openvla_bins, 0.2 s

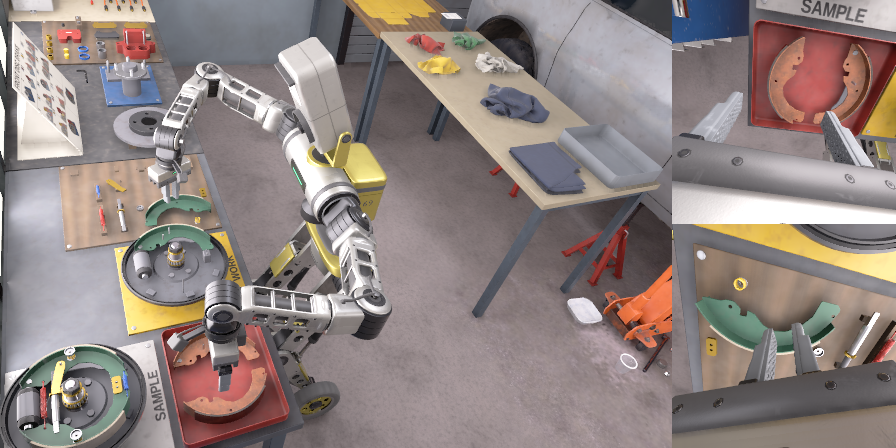R -485 -81 1522, -18 71 68, -64 44 -63, 19. L -235 284 1050, -18 71 68, -30 -70 65, 90. Base. Camera 1165, 18 -71 -68

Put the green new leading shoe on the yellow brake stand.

123 123 140 139 84 85 45 128 128 128 128 128 128 209 128 128 128
